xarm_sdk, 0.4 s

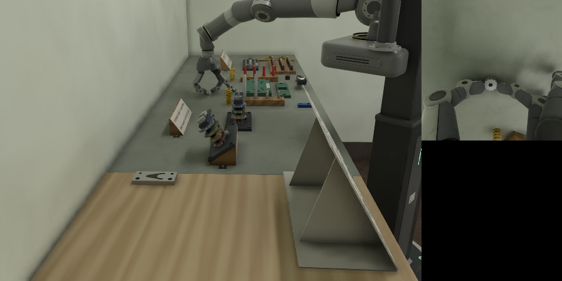R 799 85 13, 0 0 -100, -36 -93 0, 22, tips 0 -25 157, 30 122 159, 0 20 158, -30 119 162. Base. Camera -601 1374 552, 68 -63 -38, -69 -73 -3
arm.set_servo_cartesian([798.8, 85.2, 13.1, 179.9, 0.1, -21.2])
arm.set_gripper_position(122)
arm.move_thumb(0.0, -25.3, 157.1)
arm.move_index(30.3, 122.5, 158.9)
arm.move_middle(0.0, 19.8, 158.5)
arm.move_ring(-30.3, 118.5, 162.3)
base.move(0.0, 0.0, 0.0)

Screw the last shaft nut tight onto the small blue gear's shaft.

arm.set_servo_cartesian([798.8, 85.2, 12.8, 179.9, 0.1, -21.2])
arm.set_gripper_position(27)
arm.move_thumb(0.0, -12.7, 151.6)
arm.move_index(30.3, 114.1, 165.2)
arm.move_middle(0.0, 1.1, 149.6)
arm.move_ring(-30.3, 112.8, 166.4)
base.move(-0.1, 0.0, 0.0)
